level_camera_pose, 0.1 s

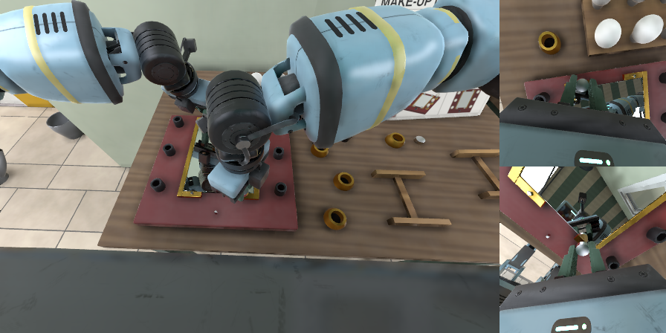R -14 361 166, 0 100 0, 53 0 85, 22. L -118 361 407, 15 91 39, 92 1 -39, 23. Base. Camera 1227, 0 85 52, 100 0 0
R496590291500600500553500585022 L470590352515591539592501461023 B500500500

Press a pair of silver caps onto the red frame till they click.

R497590291500600501553500585000 L470590352515591539592501461000
